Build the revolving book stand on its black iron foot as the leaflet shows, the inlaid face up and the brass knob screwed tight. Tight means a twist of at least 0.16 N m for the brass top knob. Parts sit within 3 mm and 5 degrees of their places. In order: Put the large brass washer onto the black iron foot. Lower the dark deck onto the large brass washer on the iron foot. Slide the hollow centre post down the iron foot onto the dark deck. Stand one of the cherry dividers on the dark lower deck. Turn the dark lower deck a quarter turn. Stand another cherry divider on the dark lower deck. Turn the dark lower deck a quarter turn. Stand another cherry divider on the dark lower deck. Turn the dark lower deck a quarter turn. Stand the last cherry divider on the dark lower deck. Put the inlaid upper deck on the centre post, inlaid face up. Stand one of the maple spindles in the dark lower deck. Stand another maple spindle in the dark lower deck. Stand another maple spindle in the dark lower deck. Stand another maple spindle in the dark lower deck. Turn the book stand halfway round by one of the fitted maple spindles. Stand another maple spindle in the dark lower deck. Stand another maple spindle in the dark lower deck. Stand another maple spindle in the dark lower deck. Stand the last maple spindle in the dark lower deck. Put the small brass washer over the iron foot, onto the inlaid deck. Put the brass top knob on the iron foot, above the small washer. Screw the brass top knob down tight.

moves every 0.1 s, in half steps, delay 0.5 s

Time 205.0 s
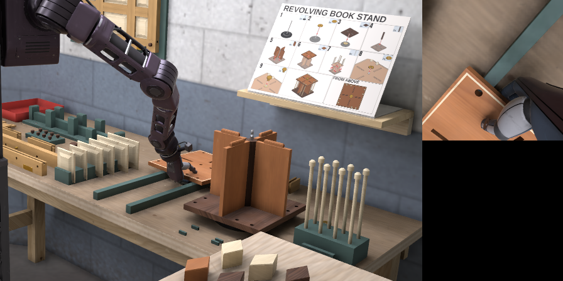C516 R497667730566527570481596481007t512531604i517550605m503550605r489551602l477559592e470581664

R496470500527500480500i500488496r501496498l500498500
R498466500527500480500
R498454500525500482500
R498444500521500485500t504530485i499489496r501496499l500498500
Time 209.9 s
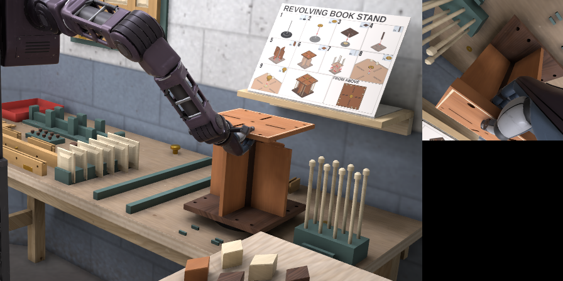C516 R533606639557476579506597525007t512530604i517549604m503551605r489552601l477551591e463542586

hold
R498506502504500500500
R498516502506502500500
R498514502
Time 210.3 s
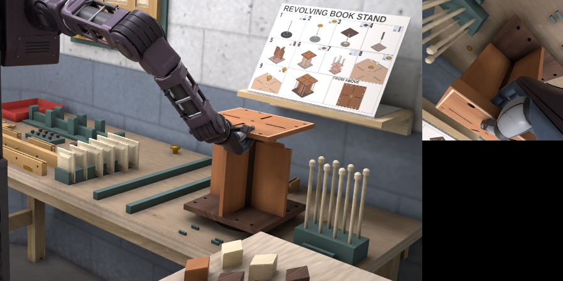C516 R533606640557476579506597525007t512530604i517549604m503551605r489552601l477551591e463542586

hold
hold
hold
R496500502504500498500
R498504502
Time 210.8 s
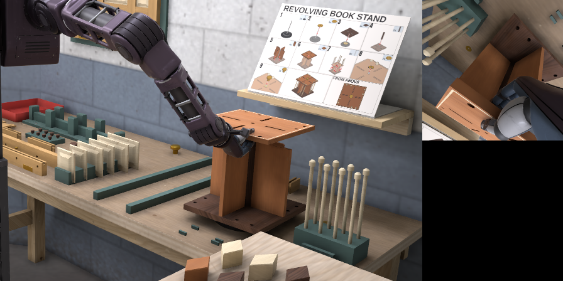C516 R533608640557475578507596526007t512530604i517549604m503551605r489552601l477551591e464544587

R498510502504500498500
R498512502
R496512502
R496512502
hold
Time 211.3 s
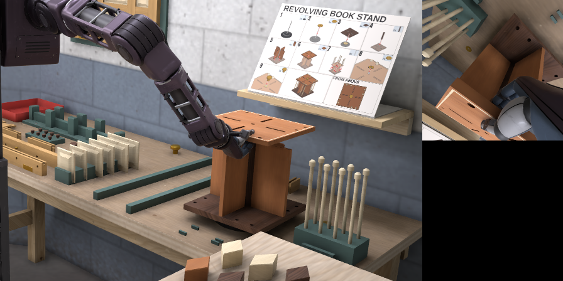C516 R533609640557474578507596527007t512530604i517549604m503551605r489552601l477551591e464545587

R498502502
hold
hold
hold
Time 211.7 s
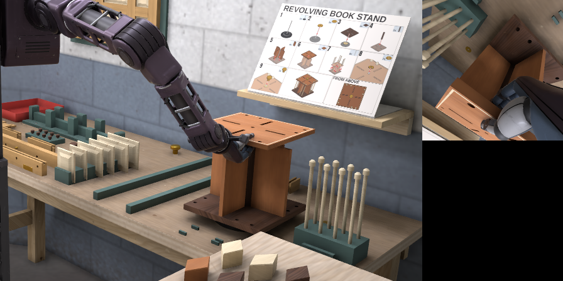C516 R533611640557473578508596527007t512530604i517549604m503551605r489552601l477551591e465548588

R498502502
R498508502
R496512502
R496512502
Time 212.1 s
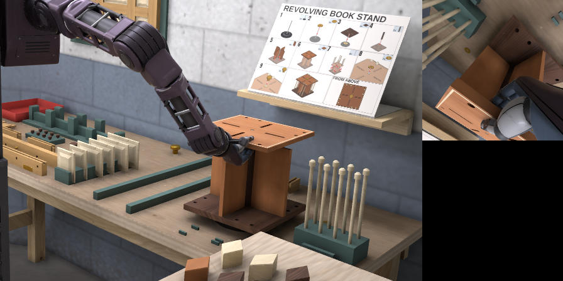C516 R533613640557474578508596527007t512530604i517549604m503551605r489552601l477551591e465548588

hold
R498502502
hold
hold
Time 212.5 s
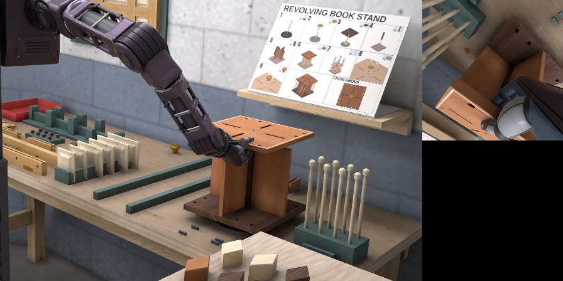C516 R533614640557474578508596527007t512530604i517549604m503551605r489552601l477551591e465550589

hold
R498498502500500500500t503516494i500495498m500494498r500499500
Rt500499500i500499500m500499500r500499500
Rt500498500i500502500m500502500r500502500l500502500
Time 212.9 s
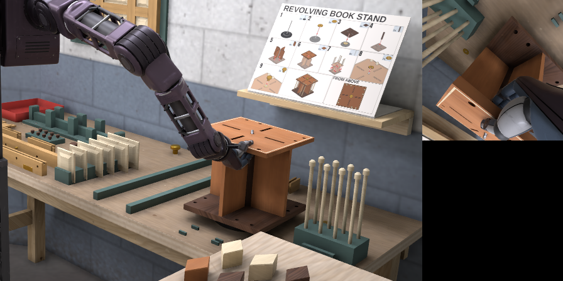C516 R533615640557474578508596527007t513530604i517549604m503551605r489551601l477550591e465551589

Rt500497500i500504500m500505500r500504500l500503500
Rt501491500i500510501m500508500r500510500l500509500
Rt501491500i500512501m500510500r500510500l500509501
Ri500511500m500509500r501509500l499505501
Rt500498500i500502500m500502500r501501500l500503500
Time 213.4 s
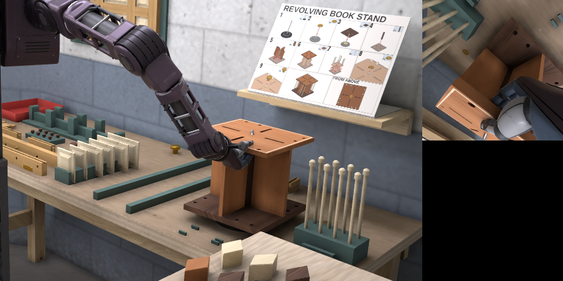C516 R533616640557474578507596526010t512528605i518550605m503551605r489552601l477551591e465550589

Ri500497500m500498500r500497501
Rm500496500
Rl500501500
Rr500499500
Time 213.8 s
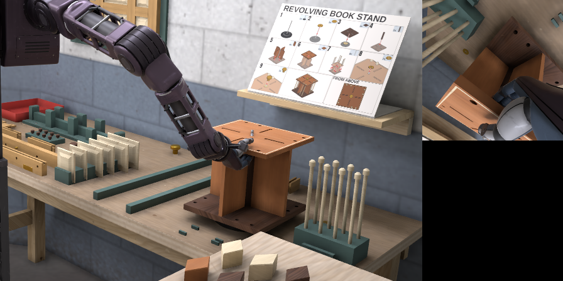C516 R533615640557473578508596527028t513520605i518561605m503561605r489562602l477560592e465551589

hold
hold
hold
R498500500
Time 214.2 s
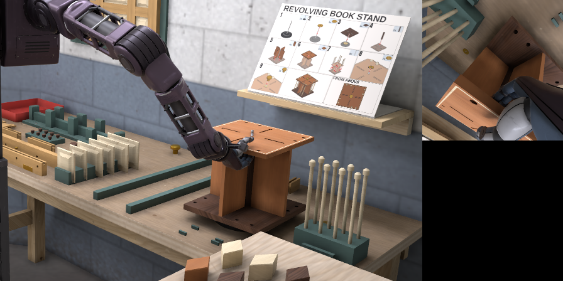C516 R533615640557473578508596527028t513519605i518560605m503560605r489560602l477561591e465551589

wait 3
R487500487
R476500474
R465498460
R461496457
R457494453
R456490451
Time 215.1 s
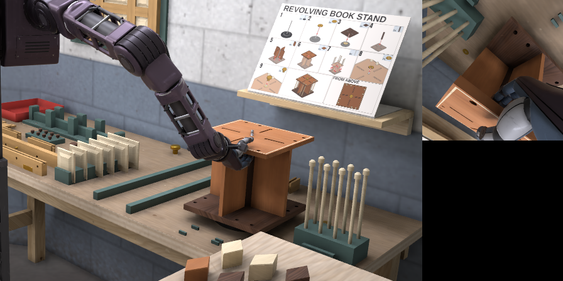C516 R532616640557473578508596527028t513519605i518559605m503560605r489560602l477562591e465550589

R461486455
R469486464
R481492479
hold
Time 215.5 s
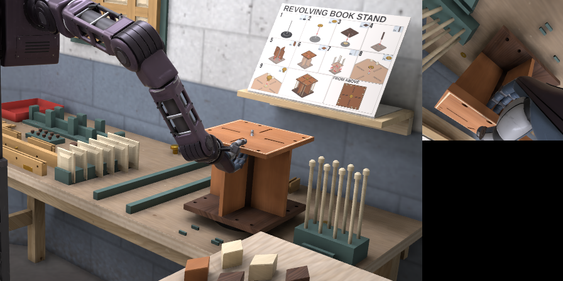C516 R526615632557474578508596527028t513519605i518559605m503560605r489560602l477562591e463546586

hold
hold
hold
R487516515508504501500
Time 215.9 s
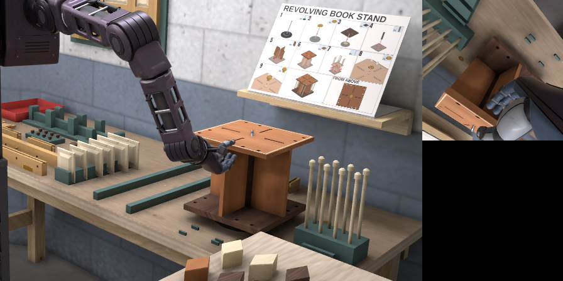C516 R519613623557474578508596527028t513519605i518559605m503560605r489560602l477562591e462541584

R474536530516508505500
R459556547525514508500
R452566561531516510500
R445572574533516512500
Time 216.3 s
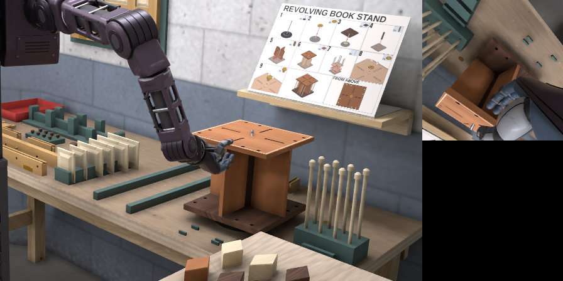C516 R519613623557473578508596527028t513519605i518559605m503560605r489560602l477562591e461541584

R446570582531514514500
R446562588525512516500e499578536
R449552596521510521500
R451538604518510525500
